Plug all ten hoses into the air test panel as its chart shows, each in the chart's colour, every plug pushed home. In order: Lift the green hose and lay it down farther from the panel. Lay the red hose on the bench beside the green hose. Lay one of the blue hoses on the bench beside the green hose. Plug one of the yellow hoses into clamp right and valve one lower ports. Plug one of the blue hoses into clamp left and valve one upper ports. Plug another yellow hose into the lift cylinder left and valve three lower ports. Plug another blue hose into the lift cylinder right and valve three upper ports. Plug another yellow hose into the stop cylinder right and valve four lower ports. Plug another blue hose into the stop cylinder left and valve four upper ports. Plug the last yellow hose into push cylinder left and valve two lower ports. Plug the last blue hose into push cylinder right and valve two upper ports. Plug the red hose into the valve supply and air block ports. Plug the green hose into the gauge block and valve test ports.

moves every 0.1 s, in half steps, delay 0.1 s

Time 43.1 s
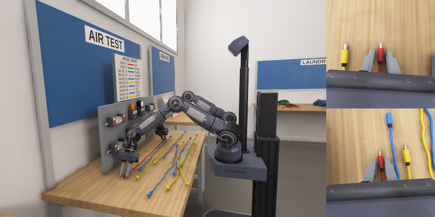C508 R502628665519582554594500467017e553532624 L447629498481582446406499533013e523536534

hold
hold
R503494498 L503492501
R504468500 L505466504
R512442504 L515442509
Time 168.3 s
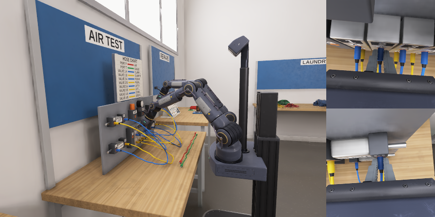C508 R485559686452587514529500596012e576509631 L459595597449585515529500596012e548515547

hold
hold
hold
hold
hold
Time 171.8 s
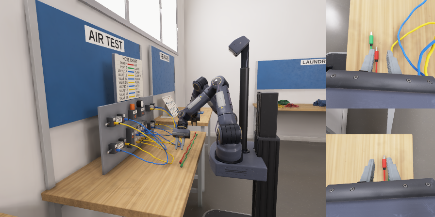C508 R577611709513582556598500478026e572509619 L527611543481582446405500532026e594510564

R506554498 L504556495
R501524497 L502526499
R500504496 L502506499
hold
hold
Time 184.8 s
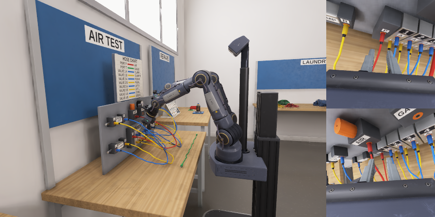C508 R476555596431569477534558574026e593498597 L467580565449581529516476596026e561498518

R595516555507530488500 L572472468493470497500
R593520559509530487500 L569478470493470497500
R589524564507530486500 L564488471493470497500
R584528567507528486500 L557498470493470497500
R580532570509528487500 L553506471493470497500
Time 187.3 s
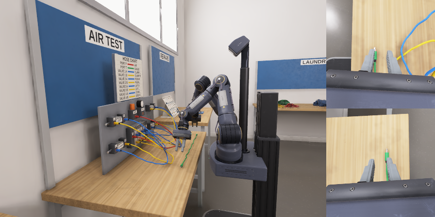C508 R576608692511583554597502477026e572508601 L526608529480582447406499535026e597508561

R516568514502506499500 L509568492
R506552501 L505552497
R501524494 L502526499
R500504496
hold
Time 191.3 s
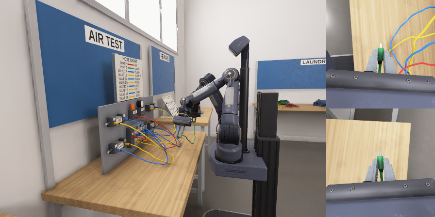C508 R570591688502583556600503492012e587502589 L524581537471585457412493546012e608497536

R463428469498476504500 L482400535510524505500
R457436463498472504500 L479410542512528507500
R452444455496468505500 L478422547513532509500
R451456453497466507500 L478442550514534510500
R448468453497464507500 L477458553515534509500
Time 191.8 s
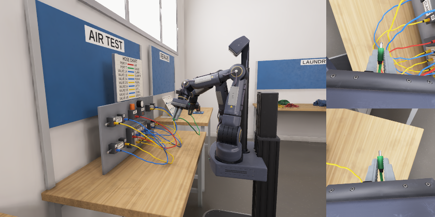C508 R559574678485584552598507518012e605497583 L519557548457587476427482566012e609493519

R449480454496466505500 L476474551515532509500
R448486453496464505500 L477484553515534509500
R450488451497464507500 L479488552515534509500
R451488450497466507500 L480490551515534509500
R449490450497466507500 L480490551515534509500
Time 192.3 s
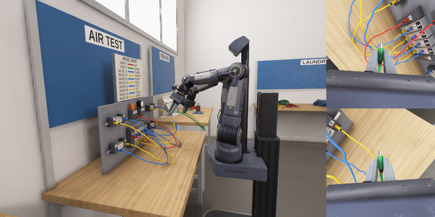C508 R544569665465584541587513548012e617494588 L512552562447584503452467581012e603492511

R450490451496466505500 L480488551514534507500
R453490452496466505500 L480488551514534507500
R451490450495466508500 L481488552515534509500
R453488449495466508500 L483488551517532508500
R453488449496466505500 L483488551516532506500
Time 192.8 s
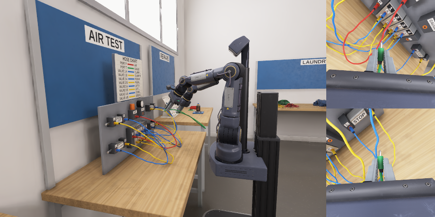C508 R532567653451583526568518571012e622492598 L507550575446579528480455587012e596492506

R451492450496466505500 L482490550514534507500
R449494450497466507500 L481492552514534507500
R441506450497466507500e469500544 L476496558514532507500
R430520450496468505500e442502528 L466506562514530507500
R424538456498476504500 L456516564512524507500
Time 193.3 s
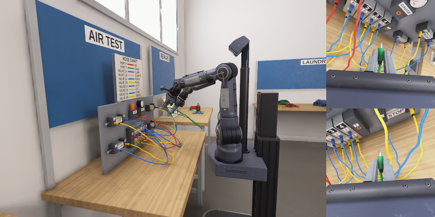C508 R515567638441581504538524589012e616492612 L501548592455569557512442580012e583492509

R422554464498484504500 L449526561508516505500
R425566472499492503500 L449532557504508502500
R429574482498496501500 L451536553
R428578484 L449538550
R429574489 L445536547
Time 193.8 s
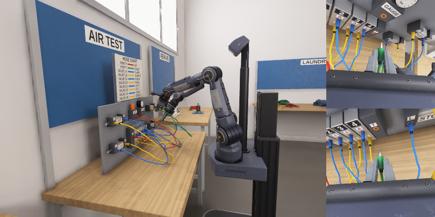C508 R495581631439579496528525593012e596496612 L488555607459565564522439576012e571495521

R435556492 L448528541
R442536499 L453518530
R463518502 L469508518
R487506501 L487502506
hold
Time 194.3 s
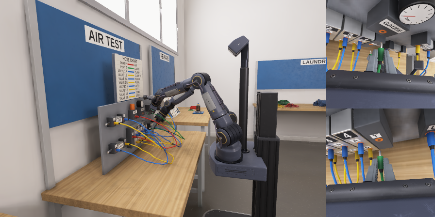C508 R479595630440580496527526593012e577505612 L474562617459565564522439576012e559502533

hold
hold
hold
hold
hold
hold
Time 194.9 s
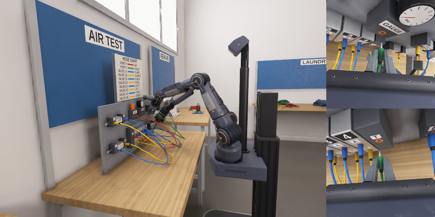C508 R479595630439579496528526593012e577505612 L474562617459565564522439576012e559502533

R502500499
hold
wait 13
R492498503 L492498503502502499500
R484498505501500502500 L483498504501504497500
R480498506 L480500506
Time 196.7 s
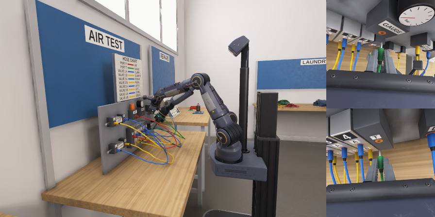C508 R477595631439579496528526593012e576506613 L473562617460565565522438575012e557504534

R482498505 L482498505
R483498504e482514490 L484498505
R483498504 L483498504
R483498504 L483498504
R482498505 L482498505
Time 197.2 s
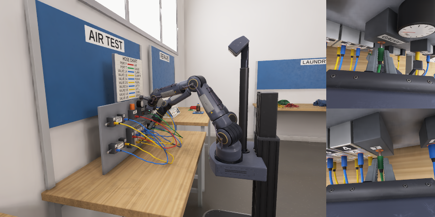C508 R473595632439579496527526593012e572509611 L468562619461565565523438575012e553506536

R477498508 L475498506
R475498506 L475498506
R477498508 L475498506
R478498507
R492498503 L491498501
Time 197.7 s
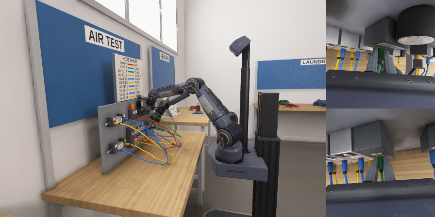C508 R470595633440580495527526593012e569511611 L466562620463566565522438576012e550509538

R500498500 L500498500
R504498500 L502498499
L503498498
hold
hold
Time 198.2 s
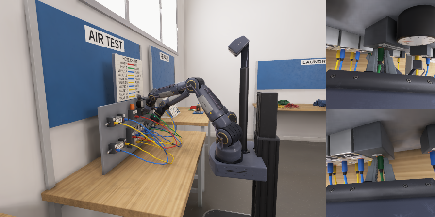C508 R470595633439579496527526593012e570510612 L466562620461565565523438575012e551508537

R504498500500502500514 L503498498500498500514
hold
hold
hold
hold
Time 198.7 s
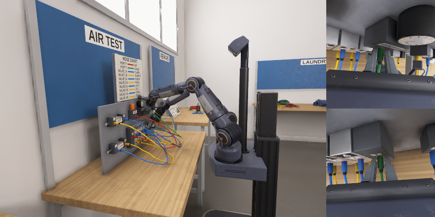C508 R470595633439579496528526592026e571510611 L466562620461565565522438575026e552508537

L502498499
R503494498 L502494496
R519474500 L513478480
R540448503 L526462459498500501500
R553428504503500501500 L538458447493500504500
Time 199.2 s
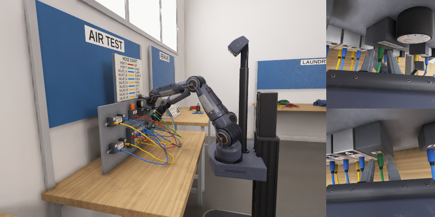C508 R473591633439579496528526592026e573508611 L467559617461565565522438576026e553506536

R555420508506500498500 L539464442487500506500
R558416513508500497500 L539470439482500505500e551470476
R564416514508500497500 L541474434477500505500e555472479
R569420515509500496500 L546474430477500508500
R574424515509500496500 L548472424477500508500
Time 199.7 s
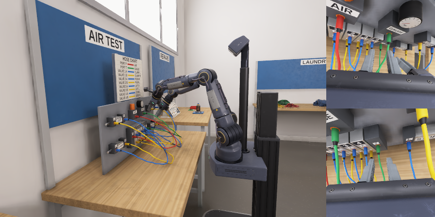C508 R489569636440580501528520594026e591497609 L478550600457572555525451584026e567497526

R578426514509500496500e582478498 L551468417475498506500
R579432516509500496500e582484502 L551468417475498506500
R571446514508500497500 L546472428478500507500
R554462510506500498500 L535478444484500505500
R531478508 L519486466489500502500
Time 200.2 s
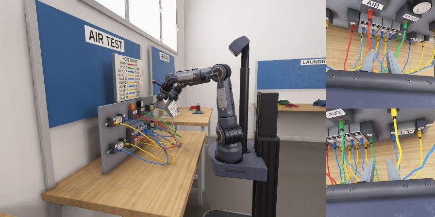C508 R508552640442581507528512595026e614492610 L490543579451578539528471592026e581492512

hold
R503500501501500497500 L502498499
R502498499
hold
hold
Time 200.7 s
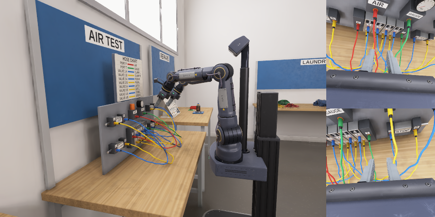C508 R511551640443582508528511595026e618492611 L491542577451579537528474592026e583492509

hold
L503500501
hold
L504498500
hold
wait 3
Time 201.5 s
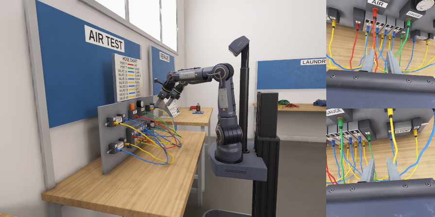C508 R511551640443582508528511595026e618492611 L492542577451579537528474592026e584492508

hold
hold
hold
hold
hold
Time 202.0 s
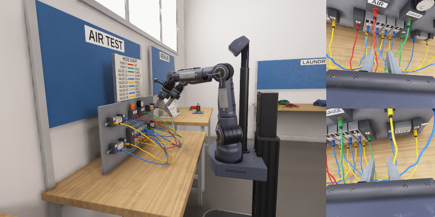C508 R511551640443582508528511595026e618492611 L492542577451579537528474592026e583492508

done
